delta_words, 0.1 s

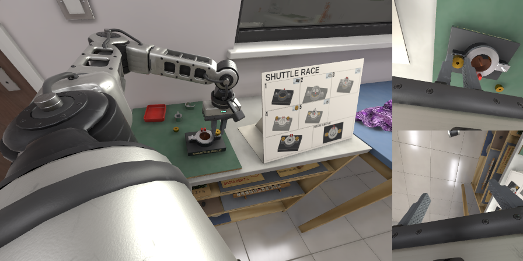R 299 77 -24, 0 100 0, -57 0 82, 110. L 78 376 379, 0 100 0, -99 0 -17, 19. Base. Head 55 45. Camera 449, 0 70 71, 100 0 0

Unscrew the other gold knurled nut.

R right 0 L right 0 ccw 28 close 19 B500500500
